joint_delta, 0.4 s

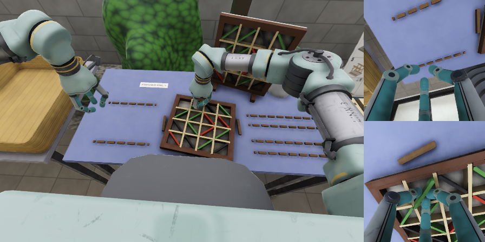R joints 83 13 -102 77 -120 87 4, 550 -38 41, 2 2 -100, -81 -58 -3, 7, tips 0 -14 146, 7 8 145, -7 8 145. L joints 98 65 -97 119 -121 106 -58, 414 328 176, 0 0 -100, 21 -98 0, 21, tips 0 18 147, 17 -9 147, -16 -9 147. Torso joints 379. Base. Camera 96 7 600, 54 4 -84, 7 -100 0

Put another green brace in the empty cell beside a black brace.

R500500500500500500500519t500493500i512503501m489503500 L500500500501500500501499i500500500m500500500
